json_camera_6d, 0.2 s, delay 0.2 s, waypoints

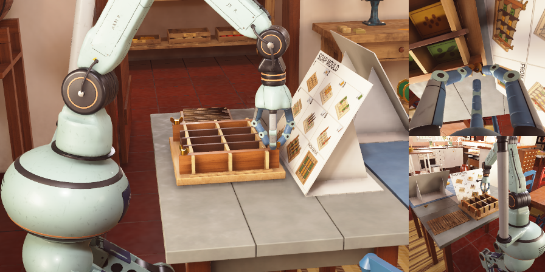R 173 13 1633, 3 95 31, 80 17 -58, 23, tips 0 -19 146, 18 9 147, -17 10 147. Base. Camera 622, -3 -95 -31
{"arm": {"position": [0.173, 0.013, 1.633], "rotation": [0.605, -0.269, 0.749, 0.795, 0.165, -0.583], "gripper": 0.023, "thumb": [0.000, -0.019, 0.146], "index": [0.018, 0.009, 0.147], "middle": [-0.017, 0.010, 0.147]}, "base": [0.000, 0.000, 0.000]}

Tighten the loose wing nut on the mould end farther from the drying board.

{"arm": {"position": [0.168, 0.012, 1.636], "rotation": [0.960, -0.115, 0.256, 0.279, 0.298, -0.913], "gripper": 0.022, "thumb": [0.000, -0.020, 0.146], "index": [0.015, 0.009, 0.146], "middle": [-0.015, 0.009, 0.146]}, "base": [-0.001, 0.000, 0.000]}
